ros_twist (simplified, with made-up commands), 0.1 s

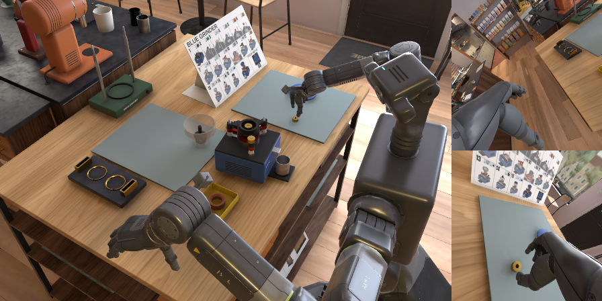R 417 -513 64, 1 0 -100, 63 -77 0, 28, tips 15 17 124, 15 77 126, 6 44 74, -10 40 66, -21 39 59. L 397 486 409, 0 0 -100, -100 0 0, 96, tips 15 12 123, 21 -106 124, 4 -106 125, -13 -107 122, -28 -104 102. Base. Camera 27 858 1142, 34 -65 -68, -90 -44 -2

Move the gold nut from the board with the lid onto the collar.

right_twist: {linear: {x: -0.004, y: -0.005, z: -0.007}, angular: {x: 0.23, y: -0.27, z: -0.04}}
right_gripper: {position: 0.023}
right_thumb: {thumb_x: -0.004, thumb_y: -0.012, thumb_z: 0.007}
right_index: {index_x: -0.005, index_y: 0.012, index_z: 0.005}
right_middle: {middle_x: 0.000, middle_y: 0.000, middle_z: 0.000}
right_ring: {ring_x: 0.000, ring_y: 0.000, ring_z: 0.000}
right_little: {little_x: -0.003, little_y: 0.000, little_z: 0.010}
left_twist: {linear: {x: 0.000, y: 0.000, z: 0.000}, angular: {x: 0.00, y: 0.00, z: 0.00}}
left_gripper: {position: 0.096}
left_thumb: {thumb_x: 0.000, thumb_y: 0.000, thumb_z: 0.000}
left_index: {index_x: 0.000, index_y: 0.000, index_z: 0.000}
left_middle: {middle_x: 0.000, middle_y: 0.000, middle_z: 0.000}
left_ring: {ring_x: 0.000, ring_y: 0.000, ring_z: 0.000}
left_little: {little_x: 0.000, little_y: 0.000, little_z: 0.000}
cmd_vel: {linear: {x: 0.000, y: 0.000}, angular: {z: 0.00}}
